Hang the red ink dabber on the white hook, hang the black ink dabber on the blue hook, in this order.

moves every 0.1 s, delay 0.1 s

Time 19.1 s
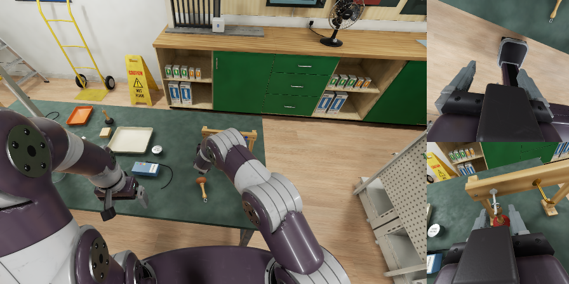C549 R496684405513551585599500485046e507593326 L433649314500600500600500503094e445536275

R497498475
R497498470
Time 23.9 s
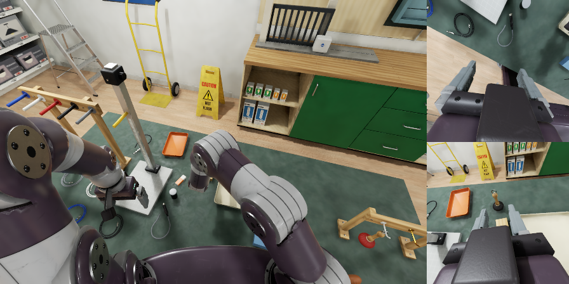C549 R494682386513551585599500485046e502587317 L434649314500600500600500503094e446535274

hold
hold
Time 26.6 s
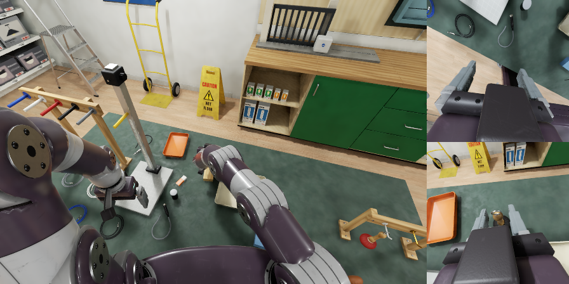C549 R496705418516559579598500481046e509618331 L433649314500600500600500503094e445535275

hold
R501498499500500500460
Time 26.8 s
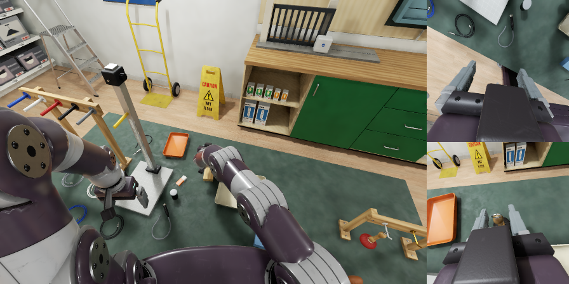C549 R496705418515559579598500481046e509618331 L433649314500600500600500503094e445535275

R501499499500500500460
R501499499500500500472
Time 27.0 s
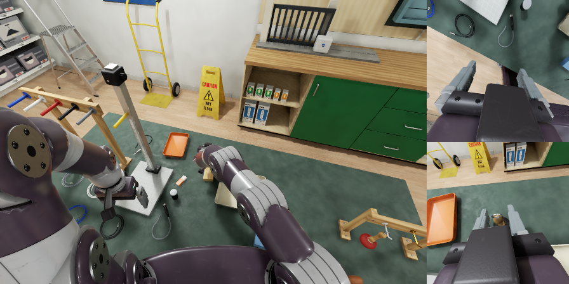C549 R497705418515559579598500481021e509618331 L433649314500600500600500503094e445535275

hold
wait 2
R501492499
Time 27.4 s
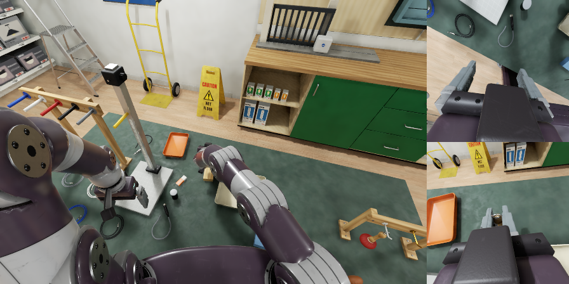C549 R497705418516559579598500481021e509618331 L433649314500600500600500503094e445536275

R501483499
R501474499
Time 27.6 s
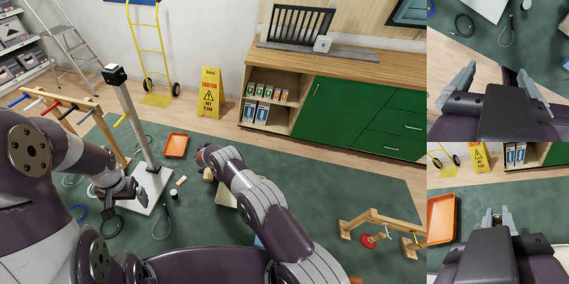C549 R496702418515559579598500481021e509614331 L433649314500600500600500503094e445535275

R501471499
R501474499
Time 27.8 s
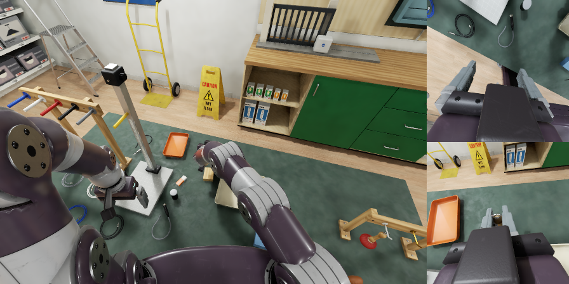C549 R496698418515559579598500481021e509609331 L433649314500600500600500503094e445535275

R501481499
R501490499
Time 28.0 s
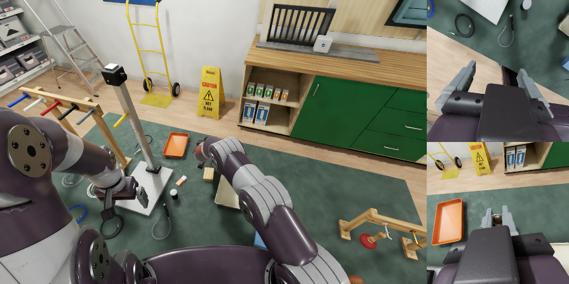C549 R496693418515559579598500481021e509605331 L433649314500600500600500503094e445536275

hold
hold
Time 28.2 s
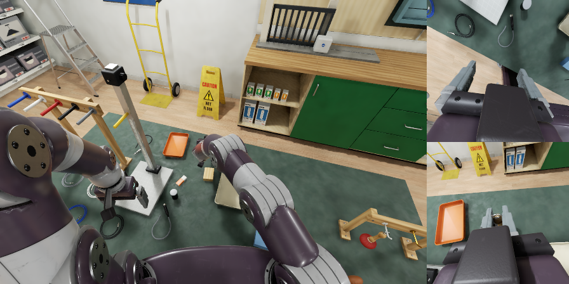C549 R496692418515560579598499481021e509604331 L433649314500600500600500503094e445535275

R509495492
R518492485
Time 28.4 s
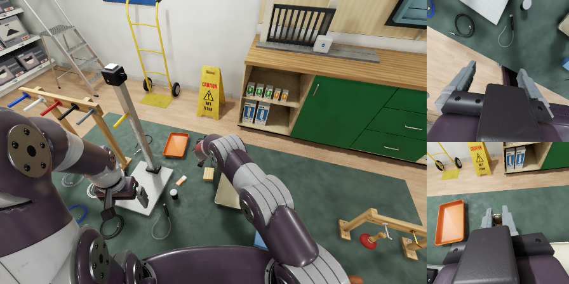C549 R497691418515559579598499481021e509603331 L433649314500600500600500503094e445535275

R529488477
R538487470499501501500
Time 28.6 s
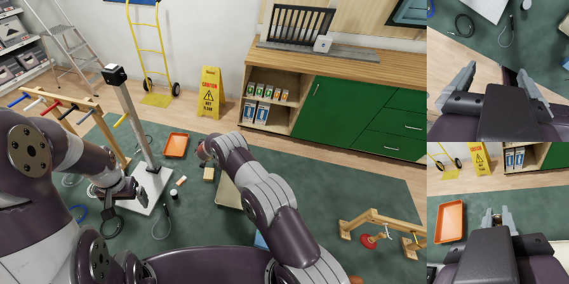C549 R501689414515559579598500482021e512597330 L433649314500600500600500503094e445535275

R544487465
R546489464499502500500
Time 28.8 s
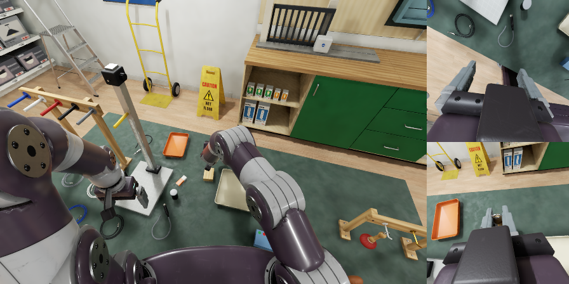C549 R509686408514560579598501481021e516590329 L433649314500600500600500503094e445536275

R546492464498502500500
R546495464
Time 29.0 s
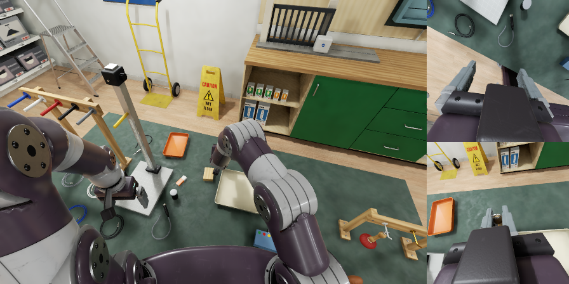C549 R518684400515560578598501481021e521584327 L433649314500600500600500503094e445536275

R546497463498501500500
R546499463
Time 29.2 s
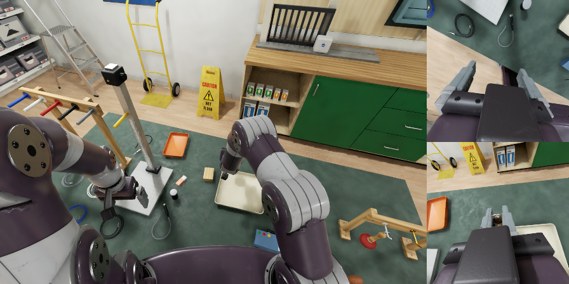C549 R528683393515561578598501480021e527580326 L433649314500600500600500503094e445536275

R546499463499502500500
R546499463498502500500
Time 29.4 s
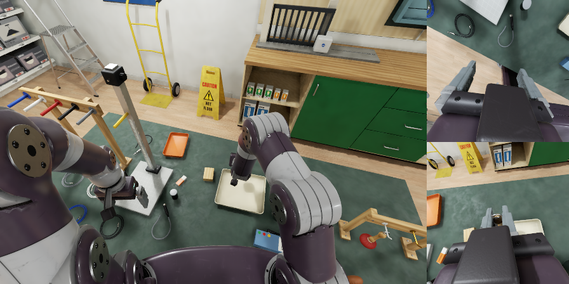C549 R537683385515562577598501480021e533578325 L433649314500600500600500503094e445536275

R546499463
R546499463498501500500
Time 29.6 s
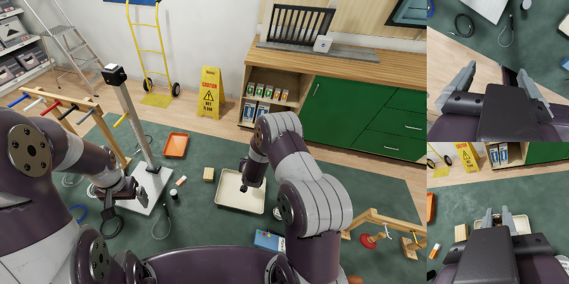C549 R546683378516563576598501479021e540576323 L433649314500600500600500503094e445536275

R546499463
R545498462499502500500
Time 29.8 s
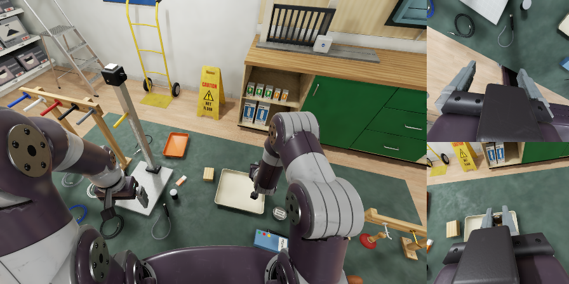C549 R556682370516564575598501479021e549575322 L433649314500600500600500503094e445536275

R544498461499502500500
R543498461498501500500
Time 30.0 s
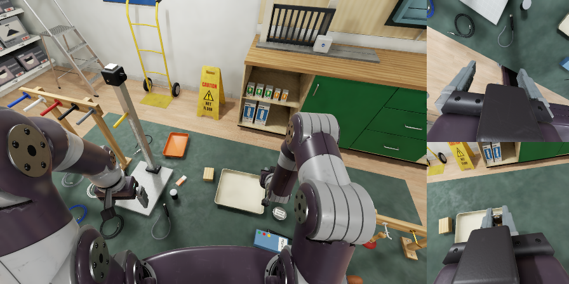C549 R567682360516565574597501477021e558575319 L433649314500600500600500503094e445536275

R542499461498501500500e551498481
R541499460498502500500 Le500500500
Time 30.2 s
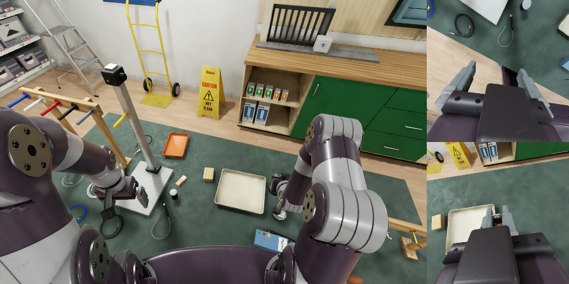C549 R574682354516566573597501477021e569574314 L433649315500600500600500503094e445535276

R540499458
R539499457498501500500
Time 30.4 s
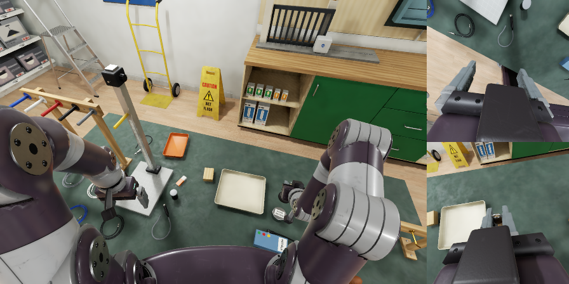C549 R584682343517567572597501476021e580574307 L433649314500600500600500503094e445536275

R538498456498501500500
R537499455498501500500
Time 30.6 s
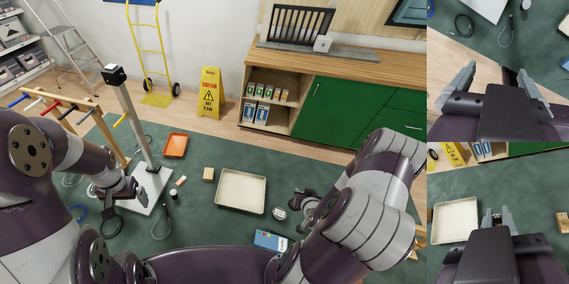C549 R590681337517568572597501476021e589573298 L433649315500600500600500503094e445536275

R535499454497502500500
R534499453
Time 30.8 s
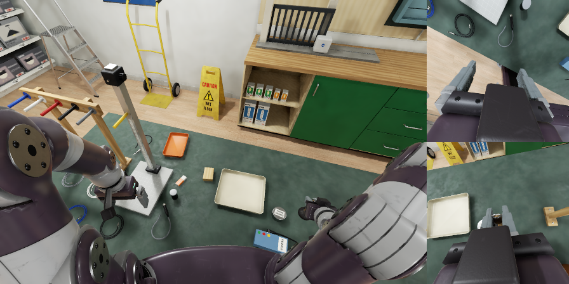C549 R598681327517568571597502475021e596572286 L433649315500600500600500503094e445536276

R533499452497501500500
R532500452497501500500
